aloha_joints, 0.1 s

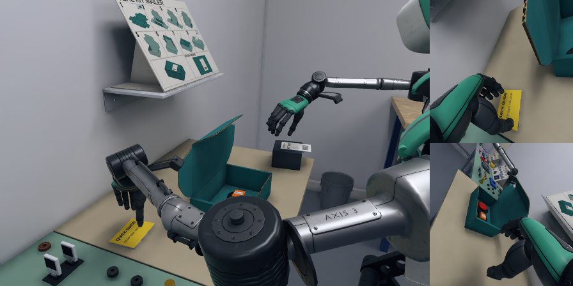R joints 80 86 -77 102 135 -56 -78, 466 -307 174, 26 20 -94, 22 94 26, 76, tips 15 1 125, 21 92 126, 4 93 126, -13 93 122, -28 94 108. L joints 74 44 -70 69 87 -53 -21, 639 221 78, 2 -1 -100, -77 64 -2, 56, tips 15 -11 124, 21 -82 126, 4 -82 125, -13 -83 122, -27 -84 109. Torso joints 290. Base. Camera 132 655 521, 50 -78 -37, -84 -54 1
[1.295, 0.765, -1.228, 1.213, 1.518, -0.931, -0.359, 0.58, 0.015, -0.011, 0.124, 0.021, -0.082, 0.126, 0.004, -0.082, 0.125, -0.013, -0.083, 0.122, -0.027, -0.084, 0.109, 1.388, 1.501, -1.347, 1.783, 2.350, -0.986, -1.367, 0.79, 0.015, 0.001, 0.125, 0.021, 0.092, 0.126, 0.004, 0.093, 0.126, -0.013, 0.093, 0.122, -0.028, 0.094, 0.108, 0.290, 0.000, 0.000, 0.000]

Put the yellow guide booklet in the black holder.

[1.312, 0.631, -1.199, 0.963, 1.598, -0.984, -0.615, 0.58, 0.015, -0.011, 0.124, 0.021, -0.083, 0.126, 0.004, -0.082, 0.125, -0.013, -0.082, 0.121, -0.027, -0.084, 0.109, 1.388, 1.502, -1.347, 1.785, 2.352, -0.986, -1.368, 0.79, 0.015, 0.000, 0.125, 0.021, 0.092, 0.126, 0.004, 0.093, 0.126, -0.013, 0.093, 0.122, -0.028, 0.094, 0.107, 0.290, 0.000, 0.000, 0.000]
